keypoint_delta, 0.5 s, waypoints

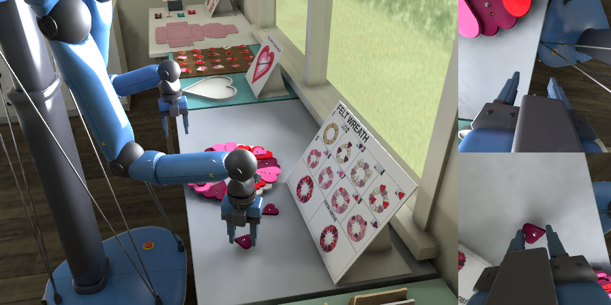R 4 760 803, 0 100 0, -97 0 23, 45. L -218 728 1322, 0 100 0, -98 0 -18, 61. Base. Camera 795, -2 53 85, 100 4 0

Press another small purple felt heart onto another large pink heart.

R528468607496500498506501501 L500500500500500500500500500 B500500500
